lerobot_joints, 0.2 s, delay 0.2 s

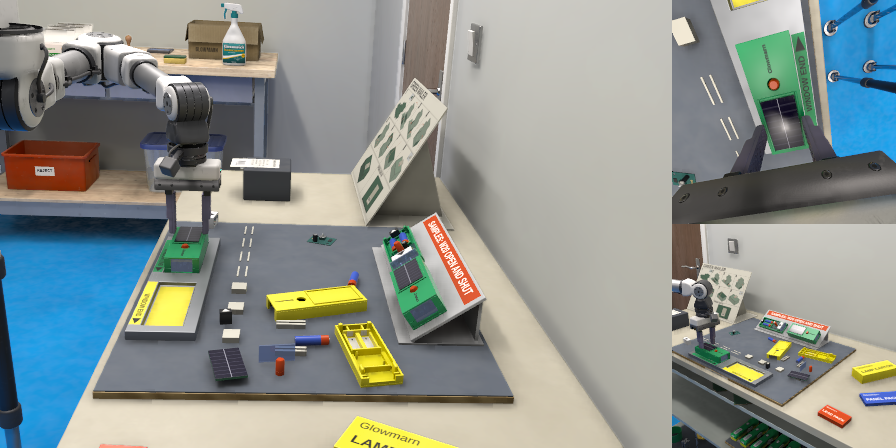R joints -86 94 94 145 91 85 30, 517 66 893, 0 0 -100, -100 -1 0, 47. Torso joints 647. Base. Camera 695 -1172 1346, 6 94 -33, 100 -5 5
{"j1.pos": -85.7, "j2.pos": 93.7, "j3.pos": 93.5, "j4.pos": 144.8, "j5.pos": 90.8, "j6.pos": 84.8, "j7.pos": 30.5, "grip.pos": 43, "t1.pos": 647.0, "forward.pos": 0.0, "left.pos": 0.0, "turn_left.pos": 0.0}

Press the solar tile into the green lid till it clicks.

{"j1.pos": -85.8, "j2.pos": 93.9, "j3.pos": 93.0, "j4.pos": 144.8, "j5.pos": 90.1, "j6.pos": 85.0, "j7.pos": 30.6, "grip.pos": 15, "t1.pos": 647.0, "forward.pos": 0.0, "left.pos": 0.0, "turn_left.pos": 0.0}
